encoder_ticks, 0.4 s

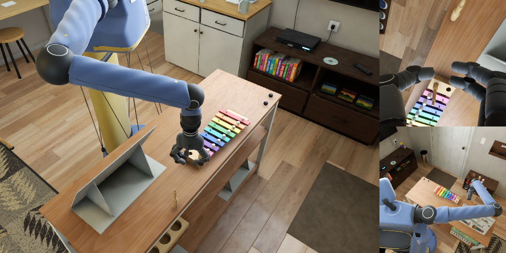R joints 94 83 -112 101 -72 -3 -69, 564 -699 163, -1 0 -100, -100 7 1, 28, tips 0 -26 159, 15 24 161, -15 24 160. Torso joints 861. Base. Camera 700 -1465 1131, -13 71 -70, 98 18 1
3118,2997,773,3202,1224,2010,1267,28,0,-26,159,15,24,161,-15,24,160,861,0,0,2048

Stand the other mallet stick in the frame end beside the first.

3101,3042,795,3106,1223,2032,941,28,0,-27,159,15,25,161,-15,24,160,861,0,0,2048
